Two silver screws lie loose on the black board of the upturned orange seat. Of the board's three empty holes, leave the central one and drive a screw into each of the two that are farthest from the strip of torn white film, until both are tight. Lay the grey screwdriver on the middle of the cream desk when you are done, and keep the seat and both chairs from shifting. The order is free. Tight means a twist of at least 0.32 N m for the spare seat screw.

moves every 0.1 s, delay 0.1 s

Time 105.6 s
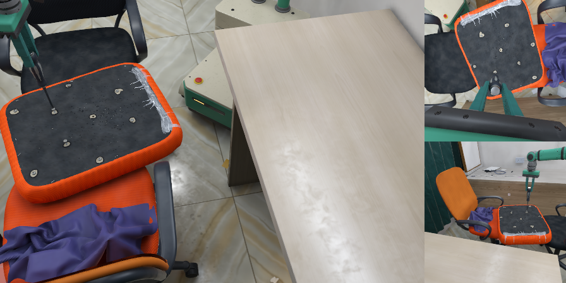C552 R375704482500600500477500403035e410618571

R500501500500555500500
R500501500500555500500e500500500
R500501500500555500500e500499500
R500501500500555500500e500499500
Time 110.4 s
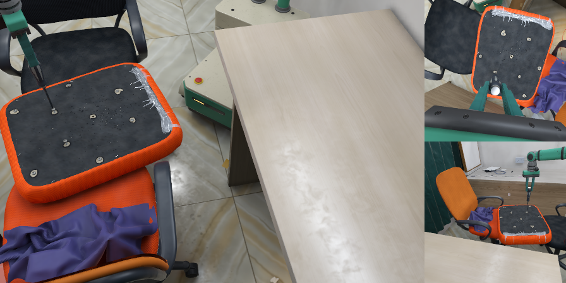C552 R375704482500600500545500411035e410619571

R500502500500558500500e500499500
R500502500500560500500
R501502500500560500500e500500500
R501502500500560500500e500499501
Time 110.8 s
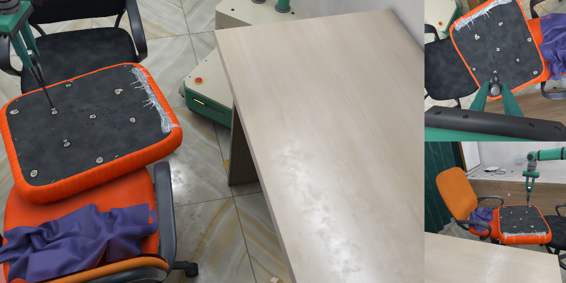C552 R375704482500600500474500403035e410619570

R500502500500560500500
R500502500500560500500e500501500
R500502500500560500500e500499500
R500502500500560500500e500499501
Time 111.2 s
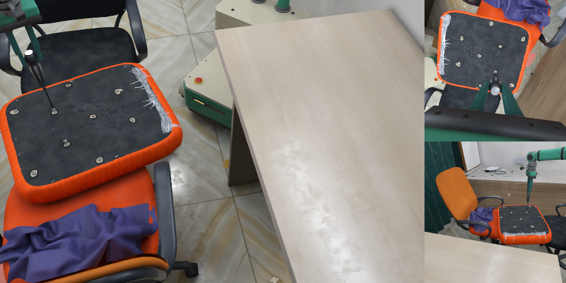C552 R375704482500600500405500470035e410618570

R501502500500560500500e500500501
R501502500500561500500e500500501
R500502500500561500500e500500501
R500502501499560500500e500500501
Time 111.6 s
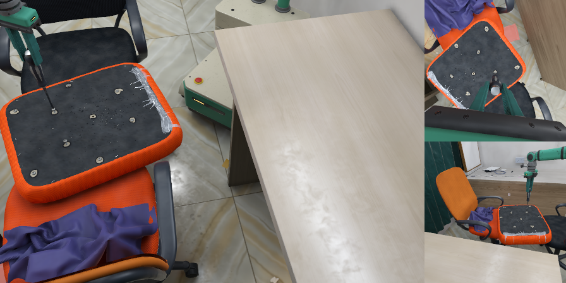C552 R375704482500600500411499546035e410618570

R501502501499560500500e499500501
R501502500500560500500e500501500
R500502500500560499500e500501499
R500502500499560499500
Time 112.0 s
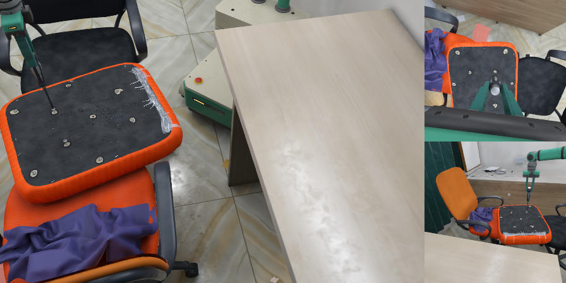C552 R375705482499600501491499600035e411617570

R501502500499560500500e500500501
R501502500500560500500e500499500
R500502500500560500500e500499500
R500502500499557500500
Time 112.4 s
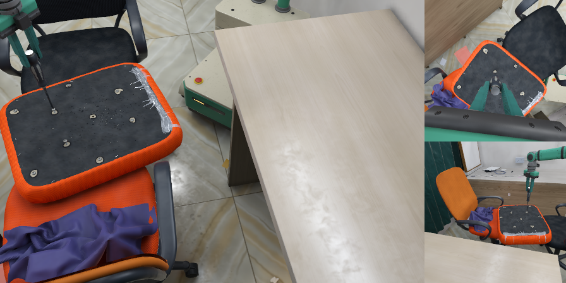C552 R375705482500600500563500578035e410617570

R501502500500536500500
R500502500500513500500
hold
hold
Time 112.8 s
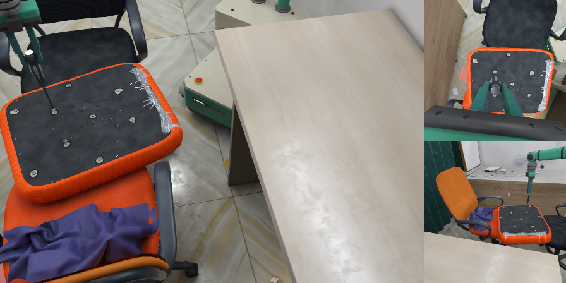C552 R375705482500600500594500534035e410617570

R501498500500476500500e500497500
R501495500500451500500e499496501
R500495500500442500500e500498501
R499498500500441500500
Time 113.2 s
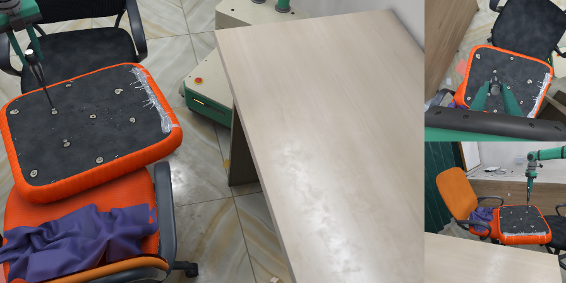C552 R375703482500600500568500573035e410616571

R500499500500442500500e500501500
R500499500500443500500e500499499
R500499500500443500500e500500499
R500499500500442500500e500501499
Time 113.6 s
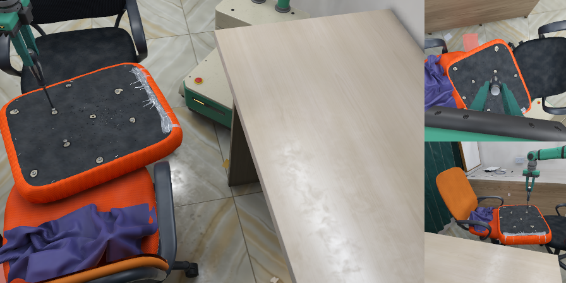C552 R375703482500600500488500599035e410617571

R499499500500441500500e500501500
R499499500500441501500
R500500500500441501500e500500500
R500500500500440500500e500499499
